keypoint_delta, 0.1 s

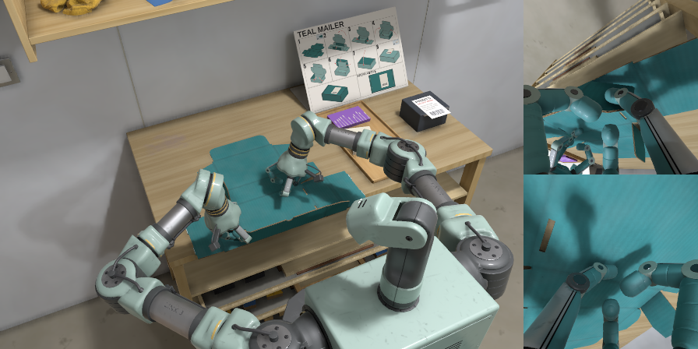R 6 1046 1035, -33 94 -13, -86 -35 -38, 10, tips 0 1 145, 17 10 108, -16 9 108. L -131 1004 841, 16 97 21, -92 22 -31, 10, tips 0 1 147, 17 -10 109, -16 -10 108. Base. Camera 1061, -4 68 73, 100 5 0

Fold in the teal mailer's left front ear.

R501511500516506505489497493t500476510i499500501m501500501 L519488542493505474500506481t500499500i500500500m500500500 B500500500
